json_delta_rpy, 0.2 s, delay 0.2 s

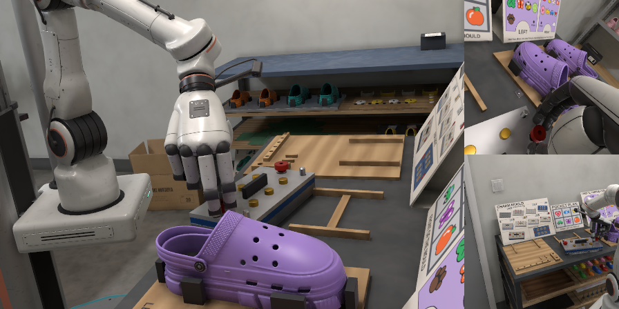R 425 -383 872, 1 1 -100, 0 -100 -1, 32, tips 22 40 177, 34 94 178, 9 94 178, -14 59 82, -31 58 75. Base. Camera 482 -1199 1224, -4 95 -31, 99 0 -11

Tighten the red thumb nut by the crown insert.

{"arm": {"position": {"x": -0.2, "y": -6.2, "z": 2.3}, "grip": 0.25, "ring": {"ring_x": 0.1, "ring_y": 0.2, "ring_z": 1.0}}}
